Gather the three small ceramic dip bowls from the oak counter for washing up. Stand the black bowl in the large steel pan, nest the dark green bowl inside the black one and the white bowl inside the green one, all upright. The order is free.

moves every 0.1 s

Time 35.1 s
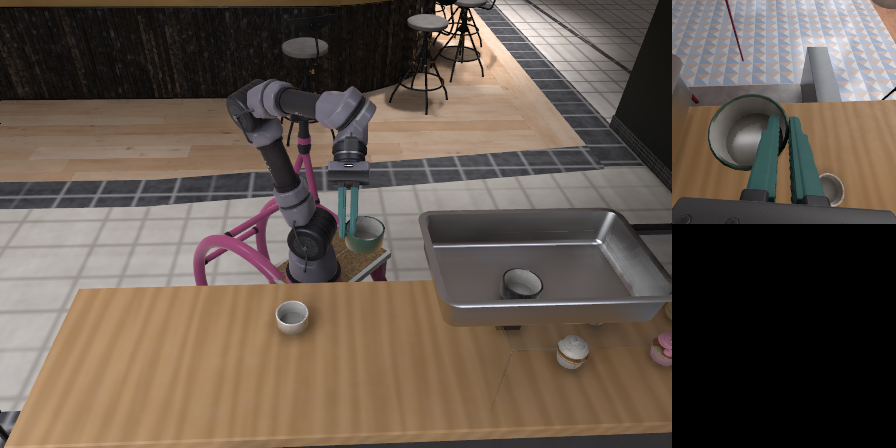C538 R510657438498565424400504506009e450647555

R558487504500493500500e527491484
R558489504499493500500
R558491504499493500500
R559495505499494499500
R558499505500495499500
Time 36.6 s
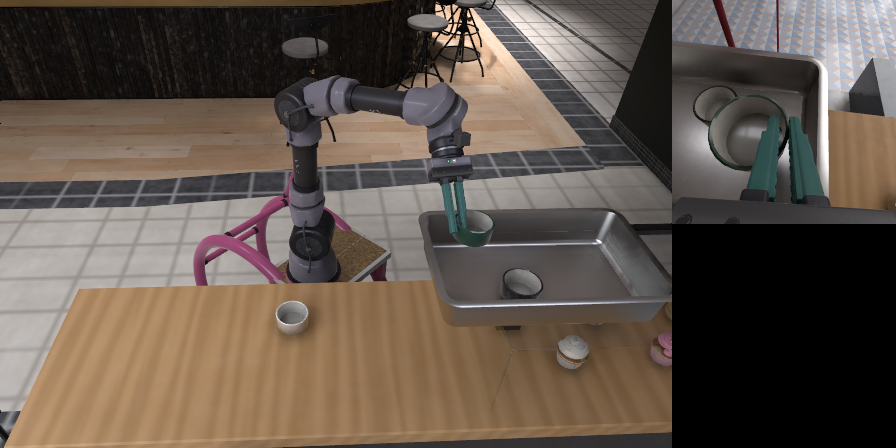C538 R562657440511565425401504489009e481641545

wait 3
R498498502
hold
hold
R500499501
hold
R503499499
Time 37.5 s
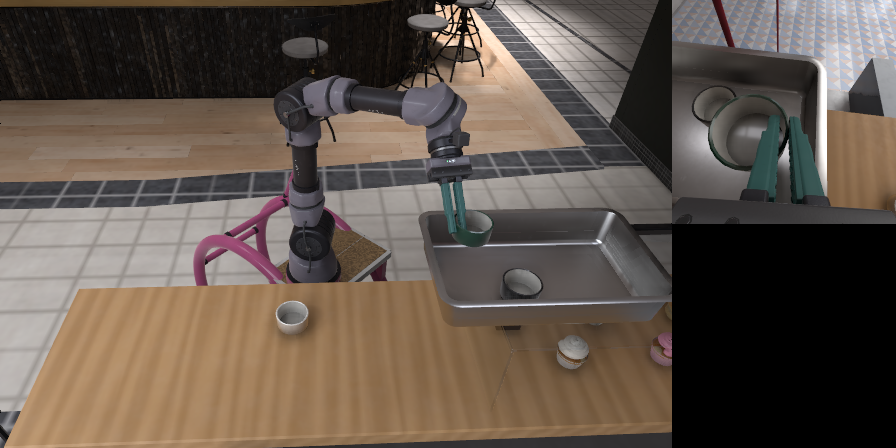C538 R561657440511565425401504489009e480641545

R508499496
R517501490
R526502484502500499500
R534505478
R540509473502500500500
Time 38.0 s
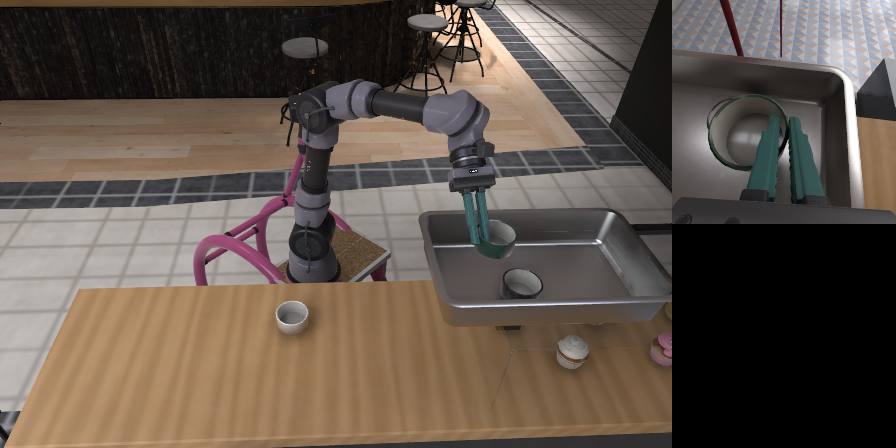C538 R573658431511567426401505489009e494641543

R539514474501500500500
R534519478
R522518485
R513518492
R504512498
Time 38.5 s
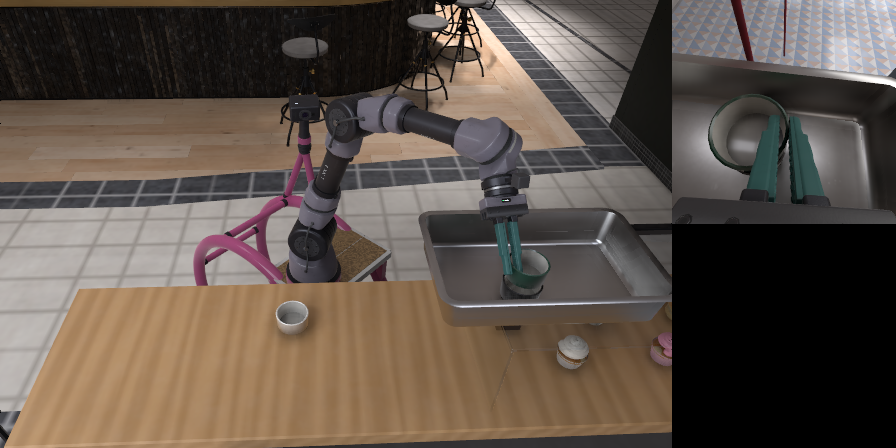C538 R586668422511567427401505489009e512645537

R500509501
R499505502
R499503502
R500502502501500500523
hold
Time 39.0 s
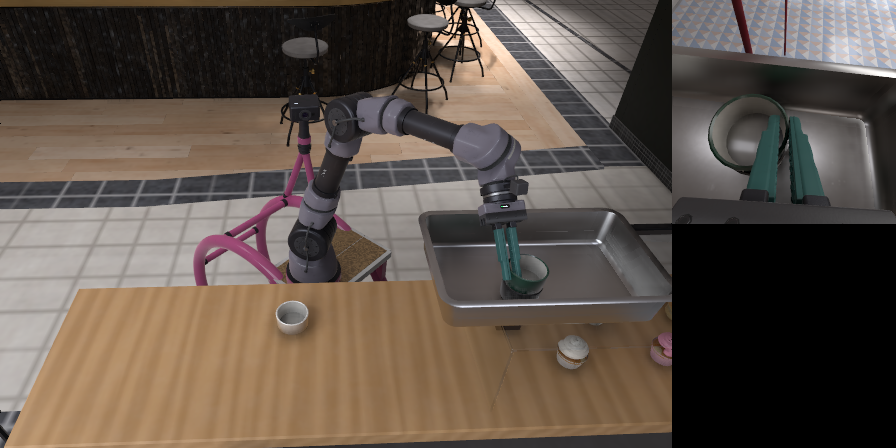C538 R586671422511568427401505489009e512645537

hold
hold
hold
hold
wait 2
R499492502
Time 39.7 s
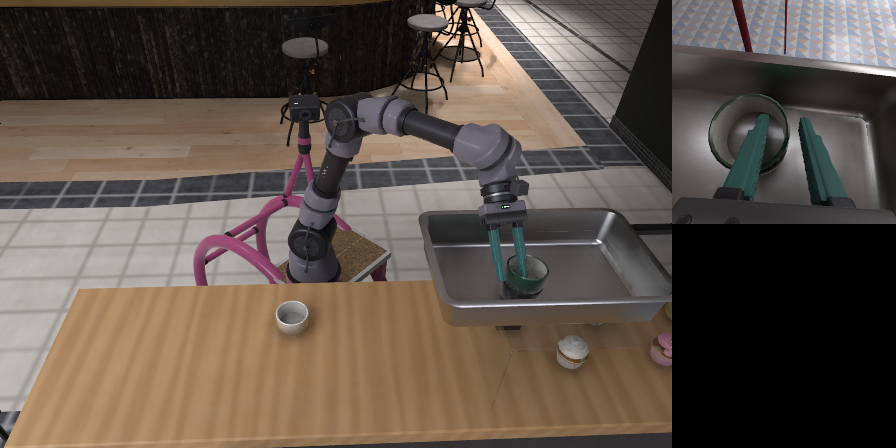C538 R586671422511568428401505489032e512645537

R498484504
R496473507
R491465511
R478464517
R464468522
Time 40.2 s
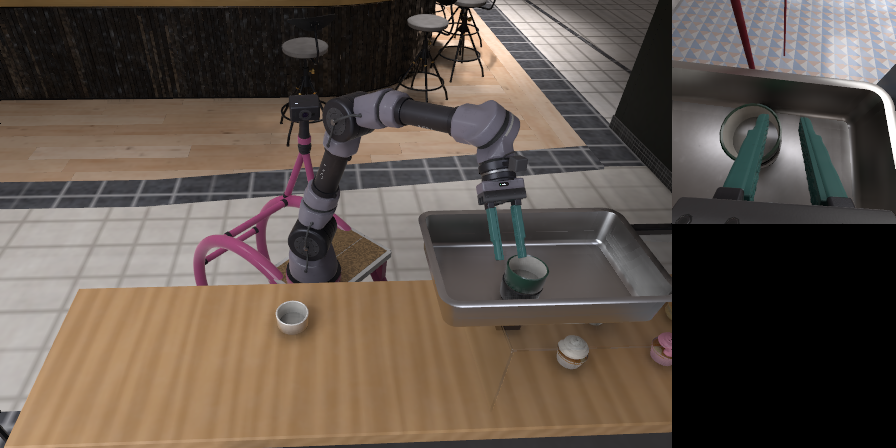C538 R582658426511568428401505489032e509644538

R453478523
R449488523500499500500
R447496522
R446502521500499500500
R447508519e437503510
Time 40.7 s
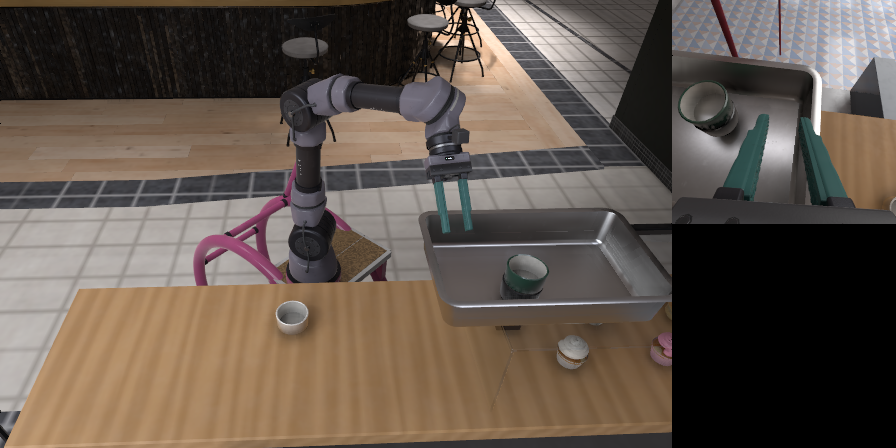C538 R557653437513568427401506488032e481641545

R447512518500499501500
R449517516
R450521517
R451524515501499500500
R452525515
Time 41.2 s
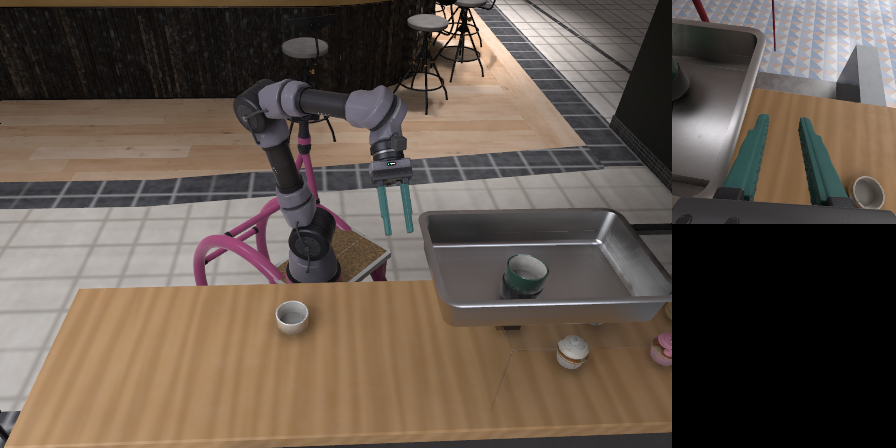C538 R531663445514567427401505486032e451646552

R452527513
R454528513500499501500e454522514
R454530512
R455531511501499500500
R455532510501499500500
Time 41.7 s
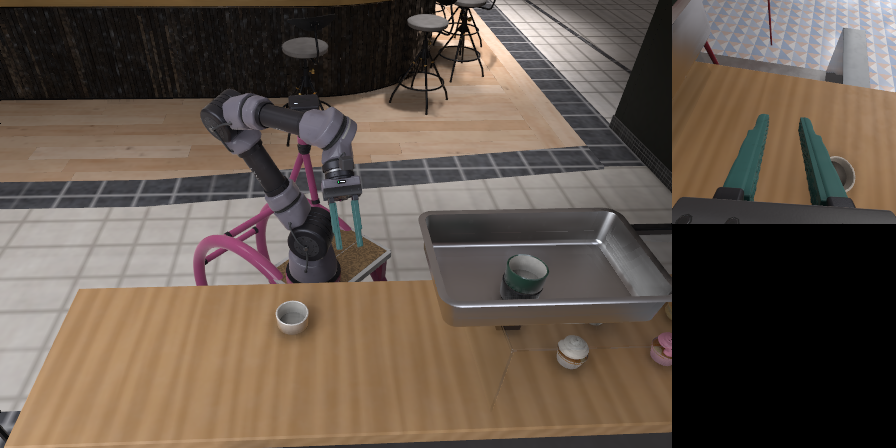C538 R507678451515568428401505484032e428657560

R455532510
R456533509500499500500
R456534508
R458535506500499501500e470531517
R459537505e472532516
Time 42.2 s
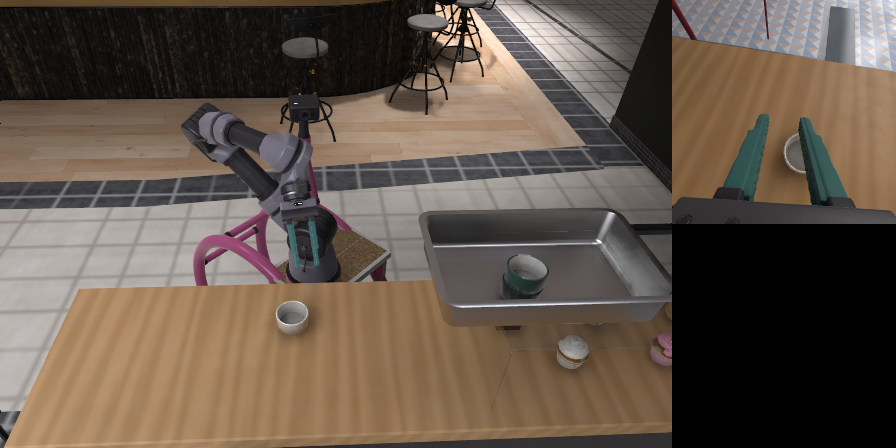C538 R484696454516568428402505483032e411673571

R462539503
R465541502501499500500
R473540499
R481537496
R491529496
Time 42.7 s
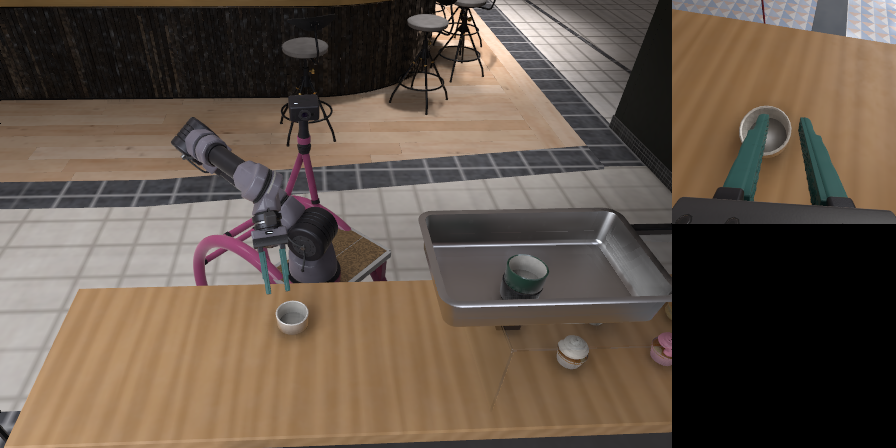C538 R468716454517568429402505481032e401686577

R496520497
R500509499
hold
hold
hold
hold
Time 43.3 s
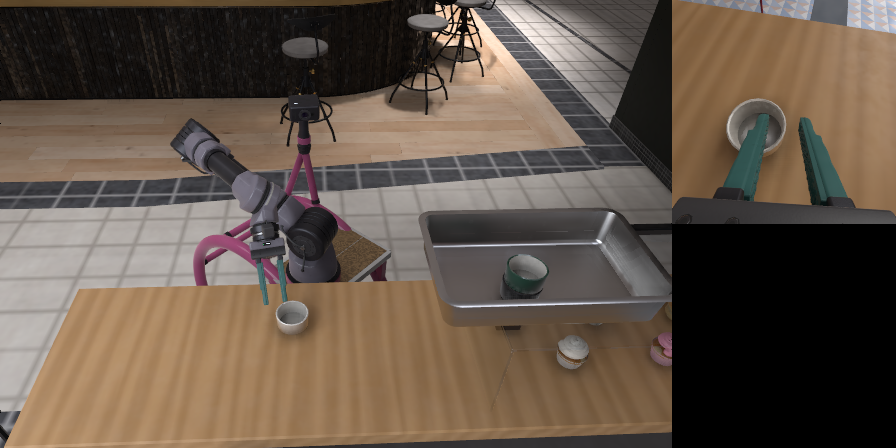C538 R467722453517568429402505481032e400687576

hold
R502499501
hold
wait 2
R501502500
R501507497e497501495
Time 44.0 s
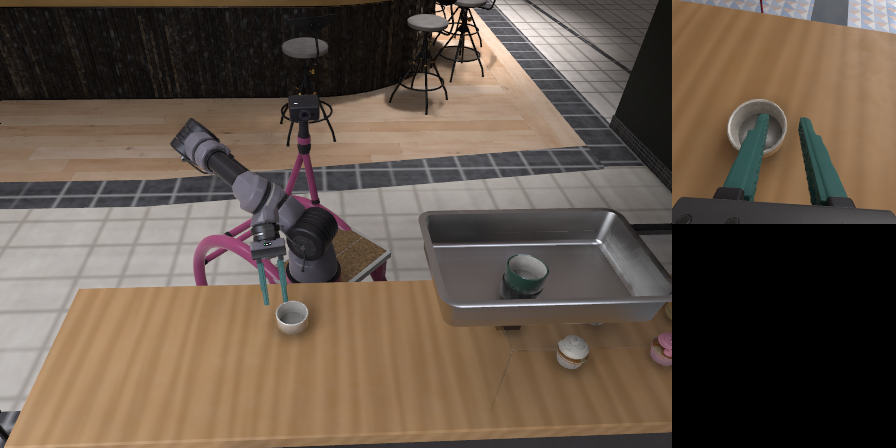C538 R468722452517568429402505481032e401686576

R502514495e497501492
R502519493
R502519494
R502515496
R502512498
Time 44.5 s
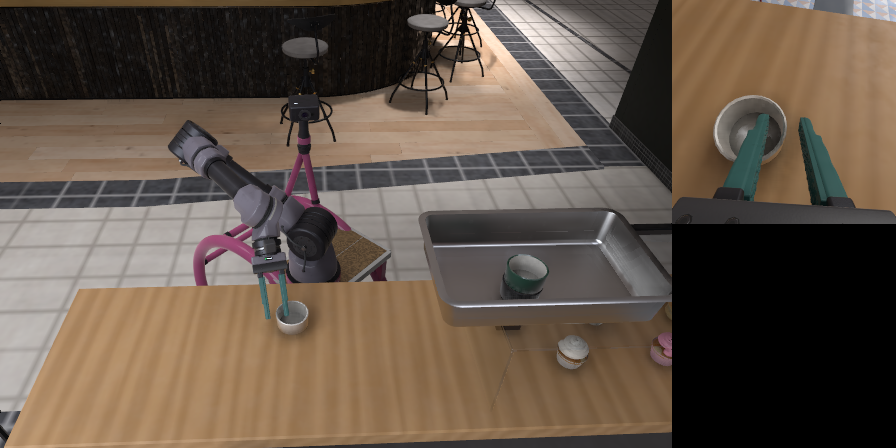C538 R468731449517568429402505481032e400686572

R501509499
R500505500
R501501501
hold
R501498501500500500468
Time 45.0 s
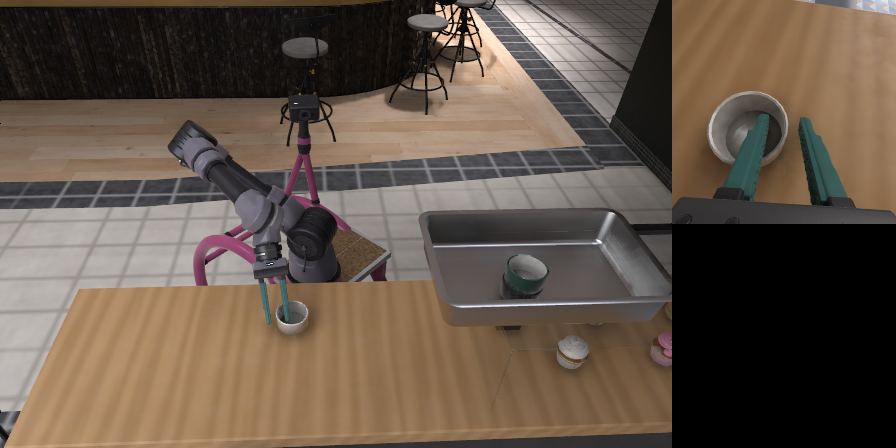C538 R469734448517568429402505481032e400685571

hold
hold
R500499502
hold
hold
hold
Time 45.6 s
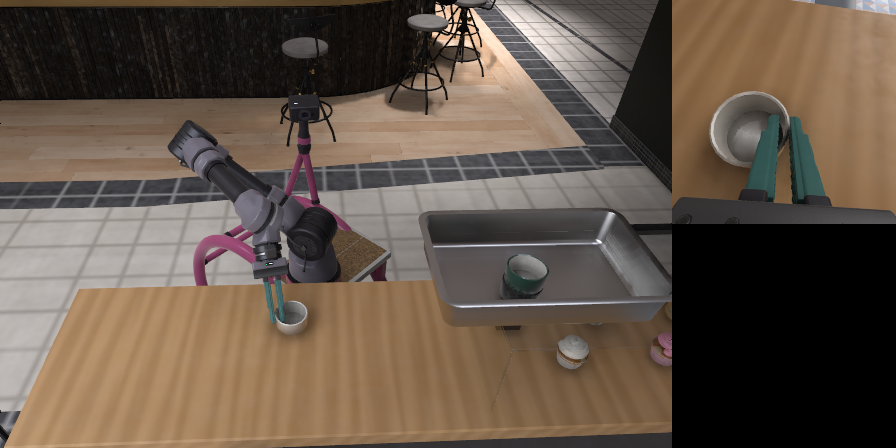C538 R468734448517568429402505481010e400685571

hold
R502492501
R503483501
R508470501e504494497
R513460500e506490494
R520452499e511483490
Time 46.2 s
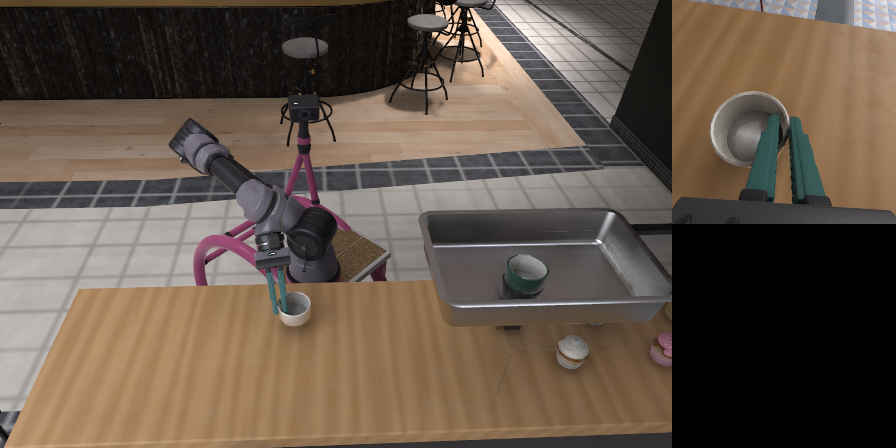C538 R471723448517569429402505481010e402683570

R525448499499501500500e516478488
R529447499
R531448499
R532449499500501500500
R533449498
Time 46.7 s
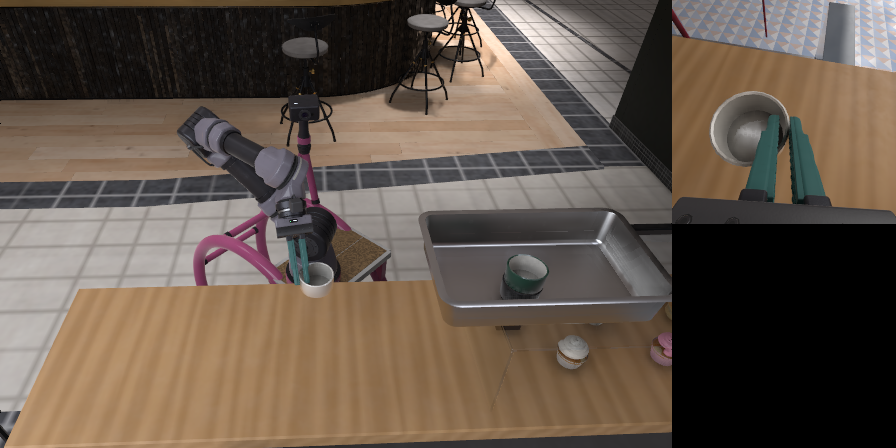C538 R485697447516568429402505483010e412670564

R535450498500501500500e528474484
R535451498499502499500e529476484
R536452498
R536453498
R538454498500501500500
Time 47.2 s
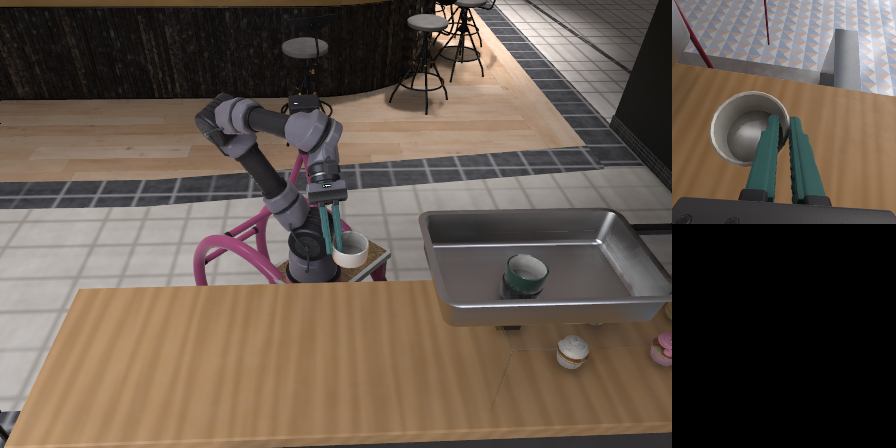C538 R503673445514568428401505485010e428657556

R542456498
R546461498499502500500
R548466499
R552473499499501500500
R555479499
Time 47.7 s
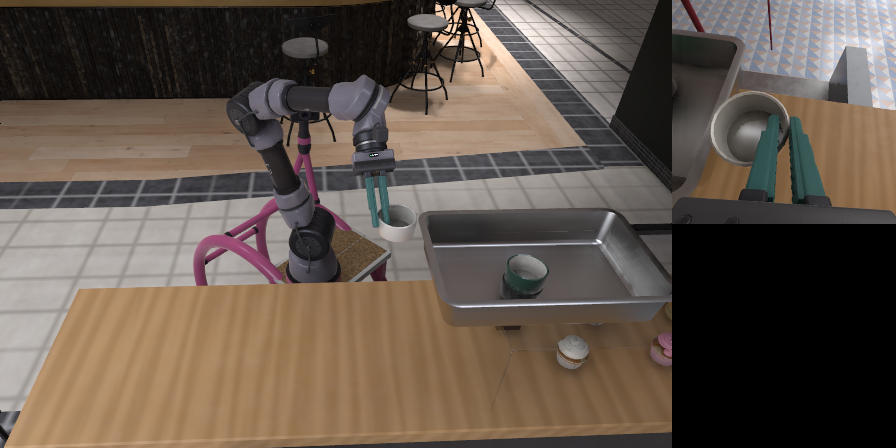C538 R524656443512568428401505487010e452646550

R558487499500501500500
R557493499
R554499500499501500500
R547501500
R535502501
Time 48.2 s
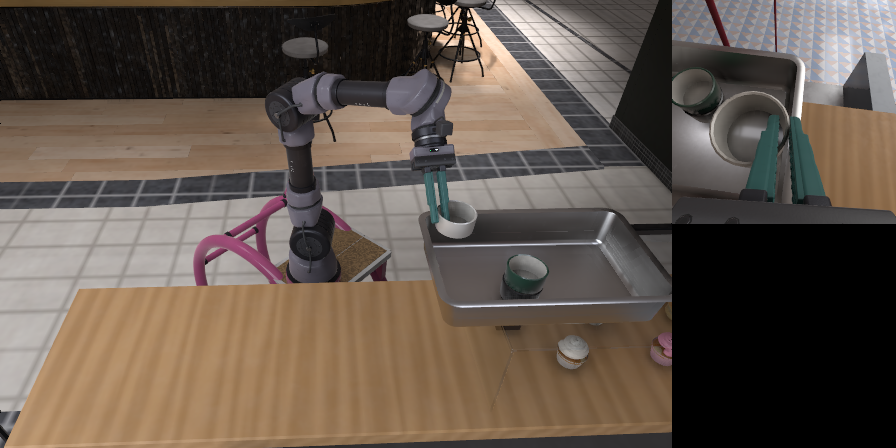C538 R555652442511568428401504489010e477641546

R522501501500500499500
R510500501
hold
hold
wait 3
R499499502
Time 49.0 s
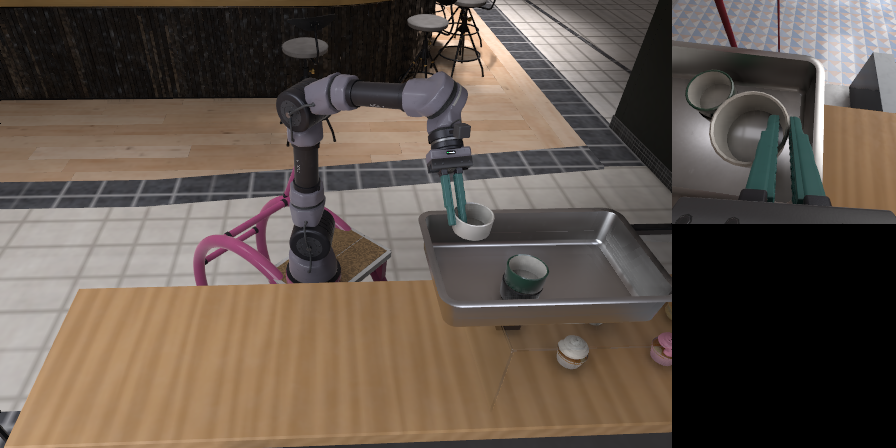C538 R561653441511568428401505489010e482641545

R498499502
hold
hold
hold
R505499498
R512499494
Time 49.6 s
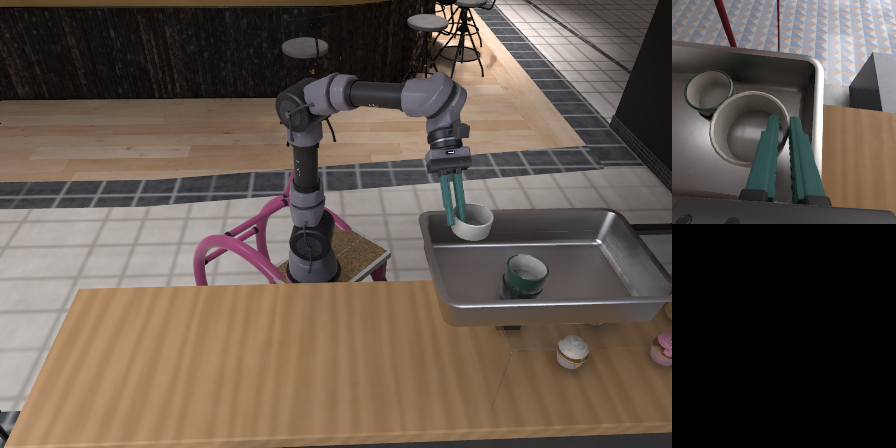C538 R561653441511568428401505489010e482641545

R521500487500500501500
R528500482
R537501477
R541502475500500500500
R538504476
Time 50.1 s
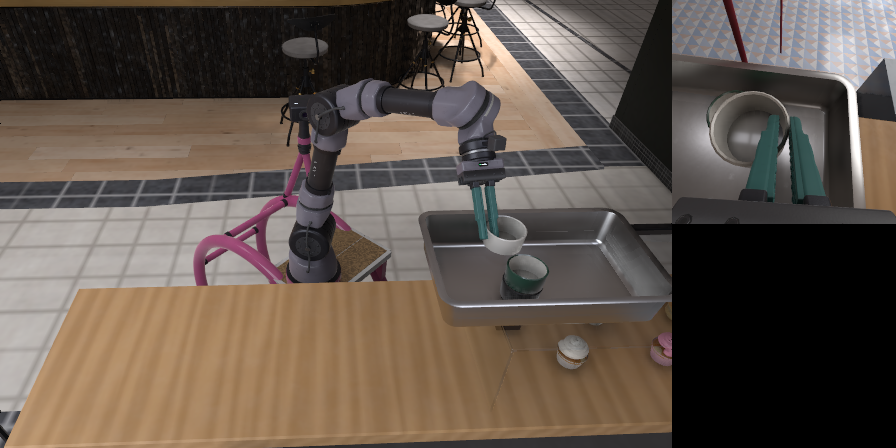C538 R576654431510569428401504489010e504643540

R531507480e542511488
R520508487
R512510494
R503508499
R501507501
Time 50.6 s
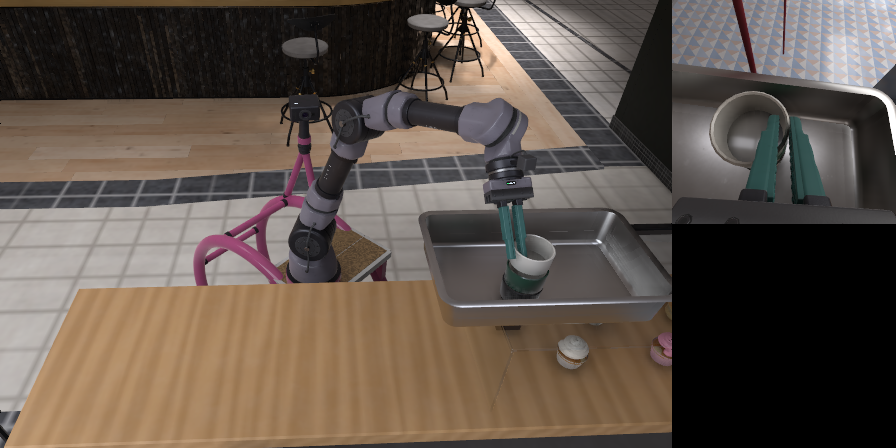C538 R586659424510569428401504489010e516646536

R499503502
R499503502500500501522
R499501502
hold
hold
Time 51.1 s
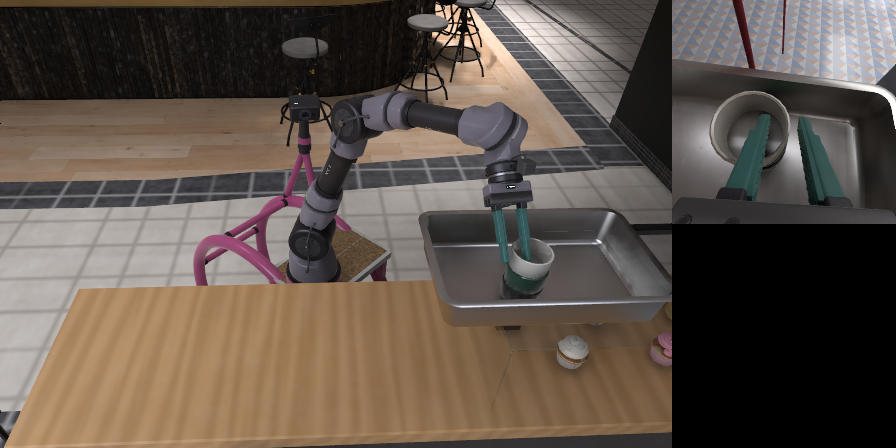C538 R586661424510569428401503489032e516646537

hold
hold
R499493502
R499486504
R499476509
R498470515
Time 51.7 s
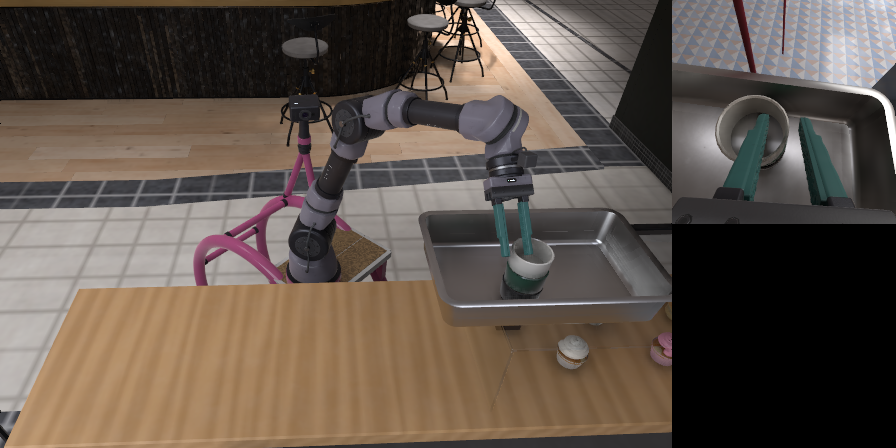C538 R586656425510569428401503489032e517646536

R496466527
R495468538500500500540
R494472545500500499540
R494478547500500500540
R494484545500500500540
